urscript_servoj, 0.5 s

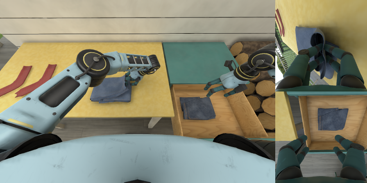R joints 98 98 -101 126 -93 88 -61, 345 -393 970, 0 0 -100, 0 -100 0, 69, tips 19 -43 131, 19 43 131, -19 42 131, -19 -42 131. L joints 82 -15 -125 48 -92 98 -26, 484 68 854, 0 67 -75, 0 -75 -67, 0, tips 18 13 128, 19 1 131, -19 2 128, -19 18 131. Torso joints 721. Base. Head 0 62. Camera 118 -3 1402, 47 0 -88, 0 -100 0
servoj([1.7152, 1.7018, -1.7671, 2.2019, -1.6217, 1.5401, -1.0707]) # right
rq_move(97) # right
set_thumb([0.019, -0.043, 0.131]) # right
set_index([0.019, 0.043, 0.131]) # right
set_middle([-0.019, 0.042, 0.131]) # right
set_ring([-0.019, -0.042, 0.131]) # right
servoj([1.4352, -0.2567, -2.1731, 0.8309, -1.6058, 1.7174, -0.4538]) # left
rq_move(255) # left
set_thumb([0.018, 0.013, 0.128]) # left
set_index([0.019, 0.001, 0.131]) # left
set_middle([-0.019, 0.002, 0.128]) # left
set_ring([-0.019, 0.018, 0.131]) # left
set_torso([0.721])
set_base([0.000, 0.000, 0.0000])
set_head([-0.0011, 1.0818])

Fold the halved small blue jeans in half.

rq_move(95) # right
set_ring([-0.019, -0.043, 0.131]) # right
servoj([1.4347, -0.2573, -2.1733, 0.8282, -1.6057, 1.7179, -0.4554]) # left
rq_move(195) # left
set_thumb([0.019, 0.020, 0.132]) # left
set_index([0.019, -0.021, 0.131]) # left
set_middle([-0.019, -0.022, 0.131]) # left
set_ring([-0.019, 0.020, 0.131]) # left
set_base([0.000, 0.000, 0.0002])
